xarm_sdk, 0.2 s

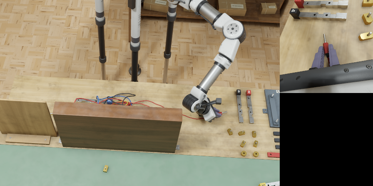R 717 -228 16, 37 60 -71, 86 -51 1, 14. Base. Camera 1041 -1205 1596, -36 43 -83, 74 67 3
arm.set_servo_cartesian([716.8, -227.8, 15.7, 179.3, -44.6, 59.7])
arm.set_gripper_position(105)
base.move(0.0, 0.0, 0.0)

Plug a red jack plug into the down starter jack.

arm.set_servo_cartesian([716.8, -227.8, 24.7, 179.2, -44.6, 59.7])
arm.set_gripper_position(0)
